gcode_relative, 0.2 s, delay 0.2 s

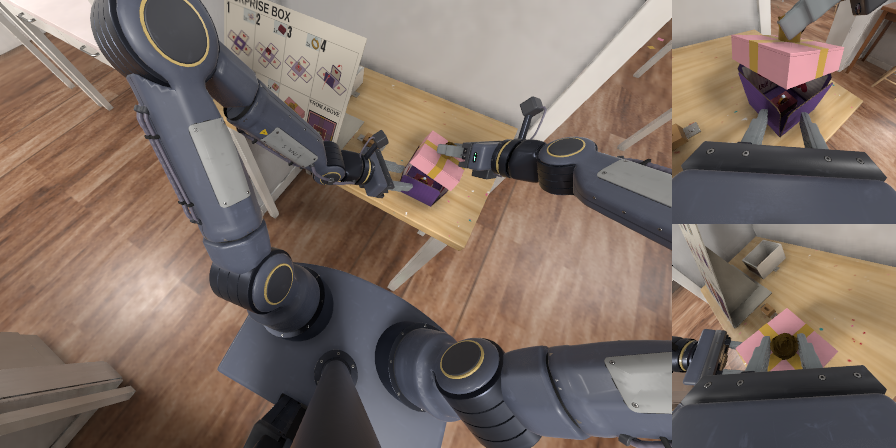R 499 -42 140, 43 68 -59, 67 -68 -29, 38. L 438 31 61, 53 -68 -50, -79 -62 0, 46. Base. Camera 27 26 592, 38 18 -91, 42 -91 0

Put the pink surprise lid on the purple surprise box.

T1 G91 G1 X-2.4 Y3.8 Z-0.8 A-1.1 B-0.8 C0.2 S27.8
T2 G91 G1 X1.1 Y-1.5 Z0.3
